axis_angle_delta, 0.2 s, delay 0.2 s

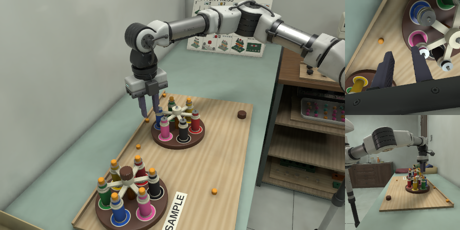R 774 205 133, -1 0 -100, -54 -84 0, 29. Base. Camera 406 742 576, 39 -71 -58, -89 -45 -5

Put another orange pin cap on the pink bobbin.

position: 2.6 4.9 -6.4; rotation: 0.34 -0.94 0.03 0.4
base: 0.0 0.0 0.0
